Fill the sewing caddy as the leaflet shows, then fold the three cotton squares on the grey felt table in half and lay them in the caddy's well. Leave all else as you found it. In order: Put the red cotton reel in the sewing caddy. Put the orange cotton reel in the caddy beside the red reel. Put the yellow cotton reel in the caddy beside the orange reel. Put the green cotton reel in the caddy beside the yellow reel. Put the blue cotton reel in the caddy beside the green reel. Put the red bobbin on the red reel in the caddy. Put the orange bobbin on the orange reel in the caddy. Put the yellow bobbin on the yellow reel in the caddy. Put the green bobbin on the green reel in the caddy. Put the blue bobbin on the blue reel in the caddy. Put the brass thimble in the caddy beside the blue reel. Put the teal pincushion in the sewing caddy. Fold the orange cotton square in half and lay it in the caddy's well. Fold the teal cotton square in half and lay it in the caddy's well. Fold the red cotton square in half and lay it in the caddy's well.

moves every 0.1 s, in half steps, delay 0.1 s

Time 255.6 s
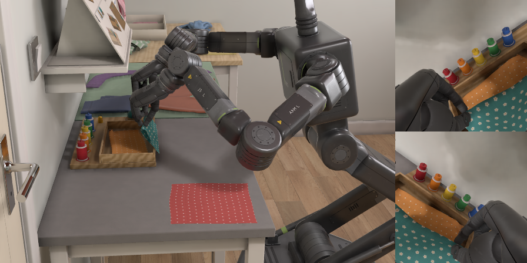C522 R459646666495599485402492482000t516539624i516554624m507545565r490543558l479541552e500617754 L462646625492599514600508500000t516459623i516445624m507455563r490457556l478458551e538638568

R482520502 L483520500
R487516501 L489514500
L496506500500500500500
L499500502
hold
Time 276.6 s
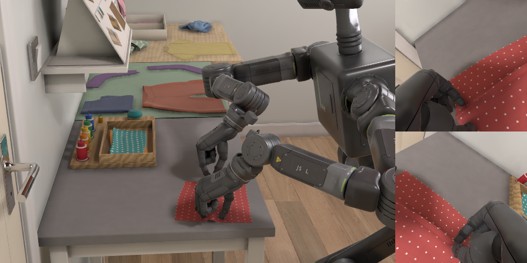C522 R511666584502599486400500492000t515542623i517555624m507545563r490543556l478541551e517627670 L510671542500599515600501491016t515475624i515432626m506456574r490460566l479461559e598630488

Lt501485496i502512496
Lt501486496i501508497m500500497r500500497
Lt500489497i500505498m500500497r500500497l501500498
Lm500500497l501499498
Lm500500497r500500497l501499498
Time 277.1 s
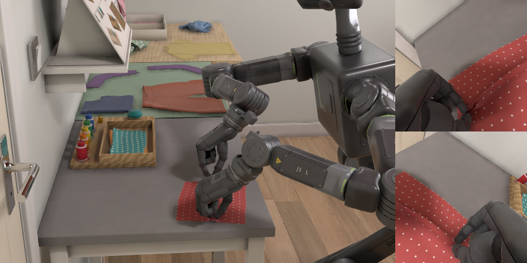C522 R510666584502599486400501492000t515542623i517555624m507545563r490543556l478541551e517627670 L510672542500599515600501491000t517462621i517447622m506456570r490460562l479461556e599630488

Lt500495499i500503500m500500497l500500498
Lt500495499i501504500m500500497r500499497l500500498
Lt500494499i501505499m500500497l500500498
L501502503t500493498i501506498m500500497r500499498l500499498
Lt500492498m500499498r500499498
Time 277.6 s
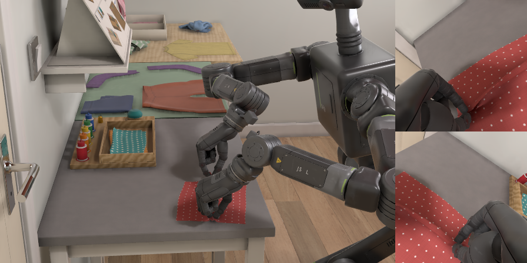C522 R511666584502599486400500492000t515542623i517555624m507545563r490543556l478541551e517627670 L510671542500599515600501491000t516461622i517447623m506456565r490459558l479460553e599630488

Li501506498
Lm500499499r499499499l500499499
Li501507498r499499499
Lt500492497r500498499
hold
